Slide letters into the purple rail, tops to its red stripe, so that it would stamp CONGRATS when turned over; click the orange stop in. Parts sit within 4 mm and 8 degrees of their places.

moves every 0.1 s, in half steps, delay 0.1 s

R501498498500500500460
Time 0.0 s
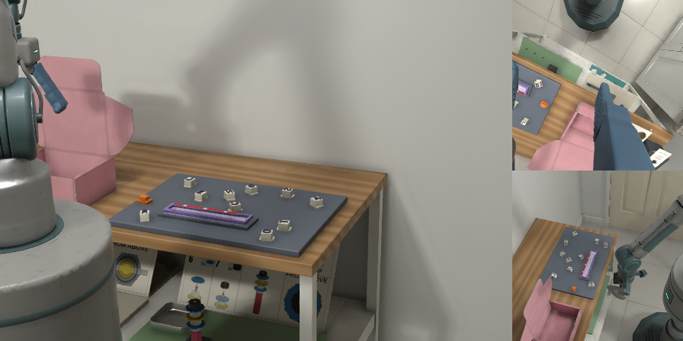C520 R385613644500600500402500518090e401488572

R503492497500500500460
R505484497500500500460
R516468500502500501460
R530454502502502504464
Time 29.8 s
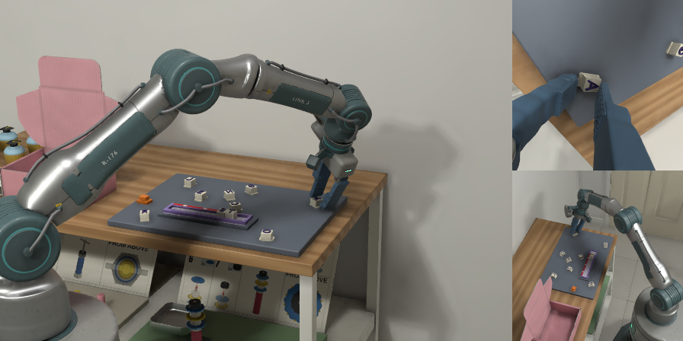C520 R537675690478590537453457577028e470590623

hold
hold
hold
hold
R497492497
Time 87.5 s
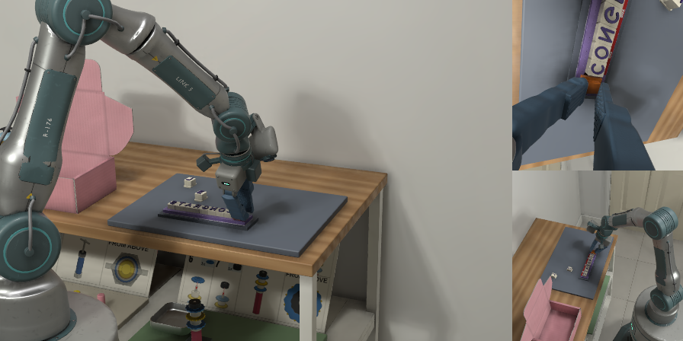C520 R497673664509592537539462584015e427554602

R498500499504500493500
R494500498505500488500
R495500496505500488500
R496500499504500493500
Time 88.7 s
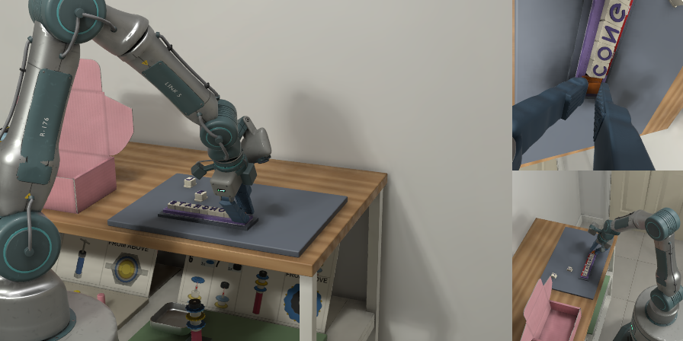C520 R497674664518589541536455582015e425553601

R497516497
hold
R495514496
R494510498
R494504498
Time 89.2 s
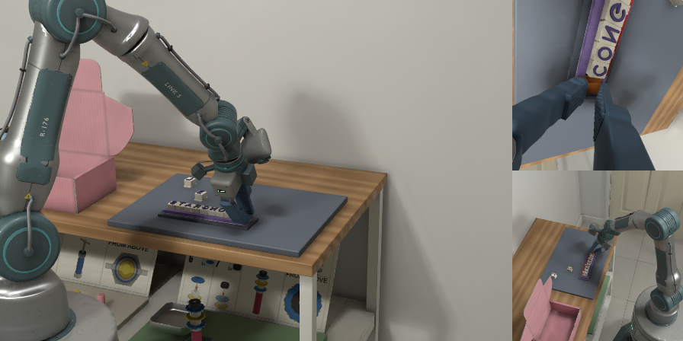C520 R497674665518589541535455582015e425553601

R494500498
R497496497
R497492497
R497490497
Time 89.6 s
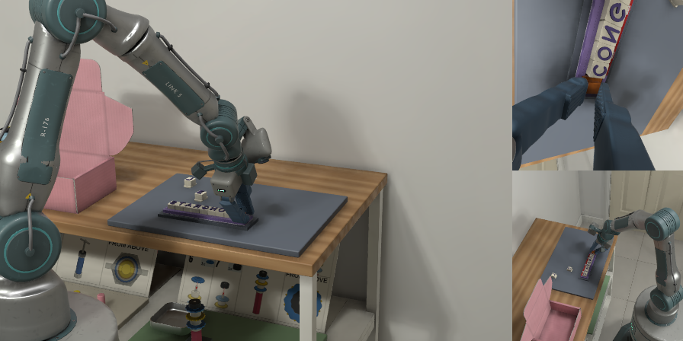C520 R497674665518590540536456582015e425553601

hold
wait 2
R497498497
R497502497
hold
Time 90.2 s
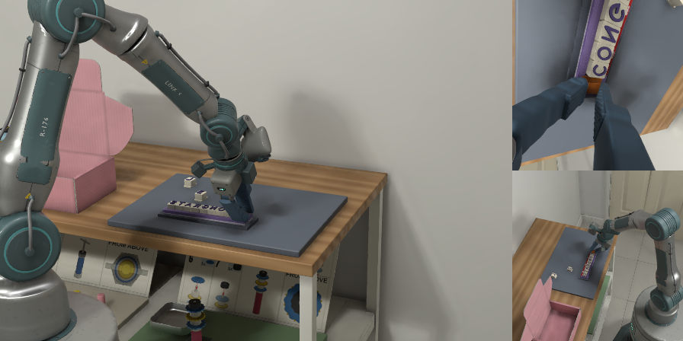C520 R497673665518590540535456582015e424553600

hold
R497500497
R497500497500500500505
hold
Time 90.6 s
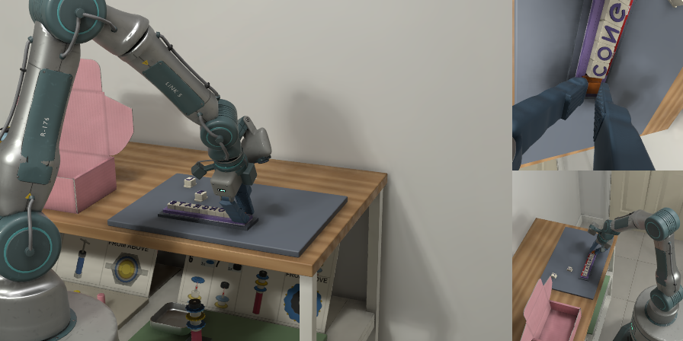C520 R497674665518590541536456582015e425553601

hold
hold
R495500496
R497498497
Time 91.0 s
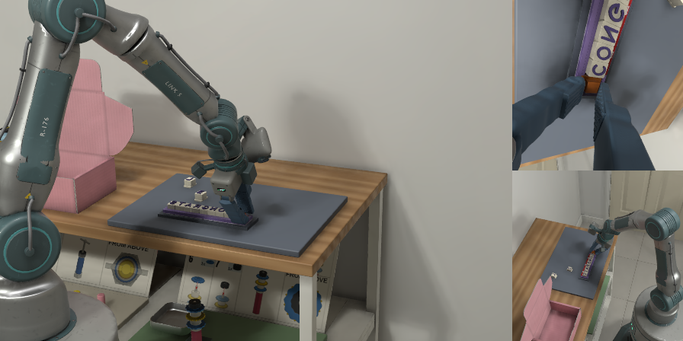C520 R497673665518590541536456582019e425553601

R497494497
R497482497
R495468496500500500525
R495454493
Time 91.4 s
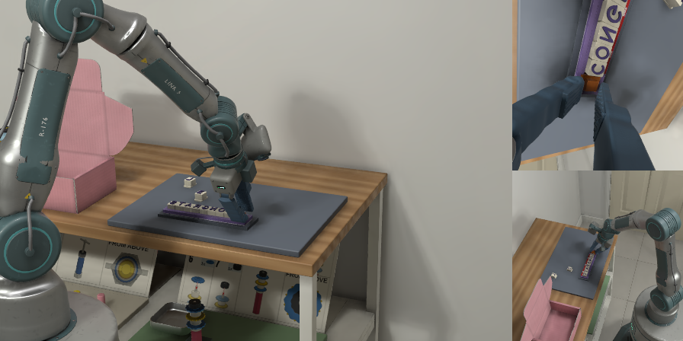C520 R496670664517590540536456582020e423552599

R494440489
R493420486
R493404483
R492404482
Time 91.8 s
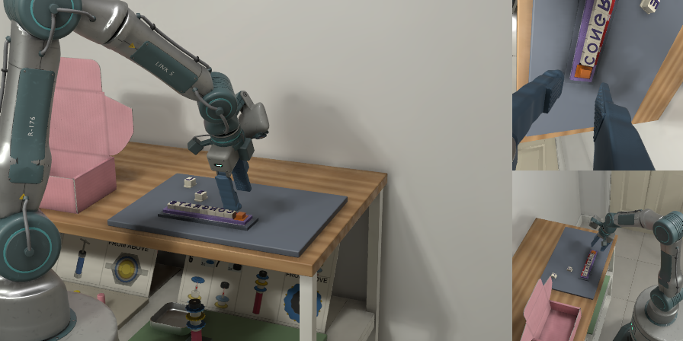C520 R495657662518590540536456582045e416550595

R492412485
R494436489
R495460493
R497480497
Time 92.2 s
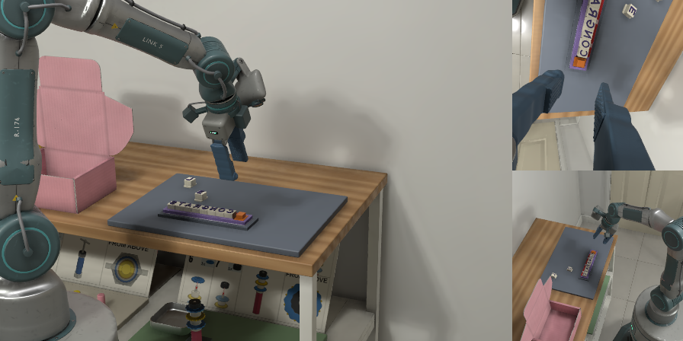C520 R494641659518590540536456582045e407548589

R497492497
hold
hold
hold
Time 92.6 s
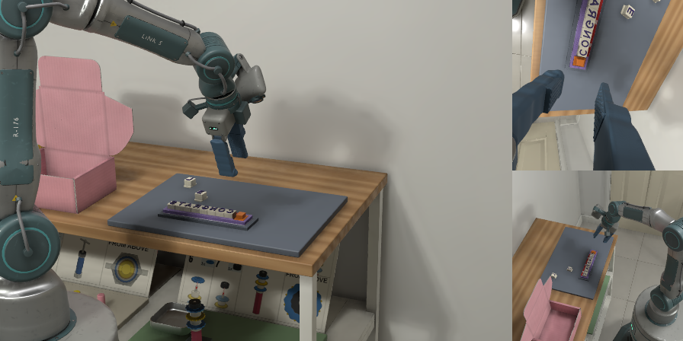C520 R494640659517590540536456583045e406548588

hold
hold
hold
hold
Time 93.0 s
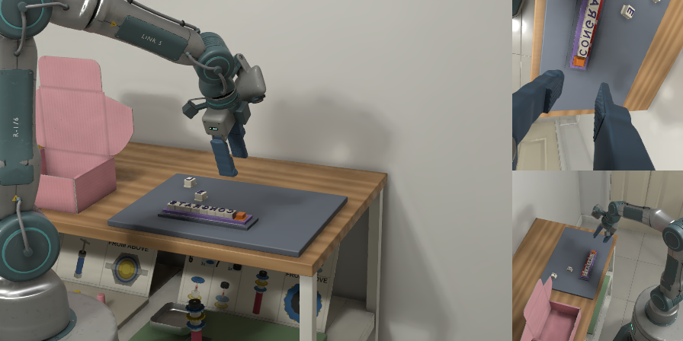C520 R494640659517590540536456583045e406548588

hold
hold
hold
hold
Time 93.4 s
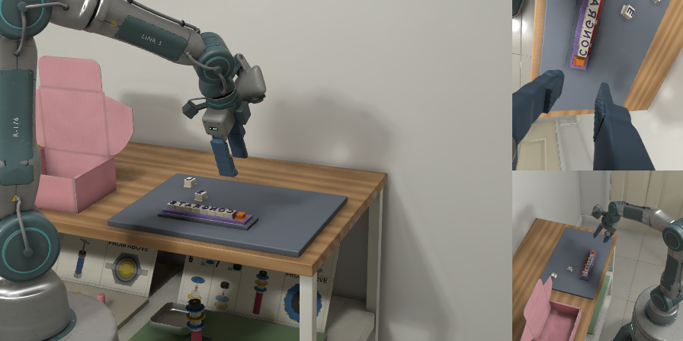C520 R494640659517590540536456583045e406548588

done
